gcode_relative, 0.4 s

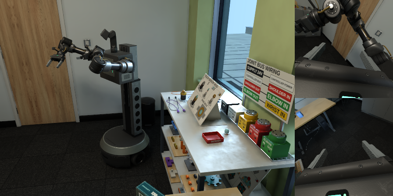R 582 -178 1128, 74 34 -57, 42 -91 0, 110. L 322 -105 1187, 15 -97 -18, -98 -18 12, 110. Base. Camera 1212 1850 1601, -60 -71 -38, -76 65 -2

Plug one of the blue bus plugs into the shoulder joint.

T1 G91 G1 X0.3 Y0.3 Z-0.1 A0.0 B0.0 C0.3 S110.0
T2 G91 G1 X0.3 Y0.4 Z-0.1
M100 (base) -7.5 0.1 -0.6
